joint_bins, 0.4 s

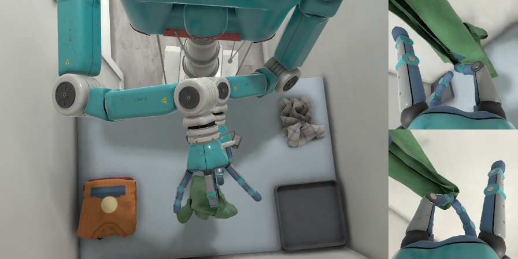R joints 78 16 -49 101 9 -88 71, 560 50 1301, 94 23 -25, 27 -7 96, 0, tips 0 -8 120, 84 0 118, 0 4 117, -75 0 122. L joints 29 0 -43 114 -40 -90 140, 499 62 1103, 94 12 -32, 14 -99 5, 6, tips 0 11 119, 91 0 113, 0 -9 118, -93 0 112. Torso joints 553. Base. Camera 499 6 1932, -13 -1 -99, -7 100 0

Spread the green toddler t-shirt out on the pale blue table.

128 128 128 128 128 128 128 0 128 128 128 128 128 128 128 128 128 128 128 128 119 148 140 141 161 157 123 48 128 133 131 129 128 127 128 121 132 127 128 127 128 128 128 128
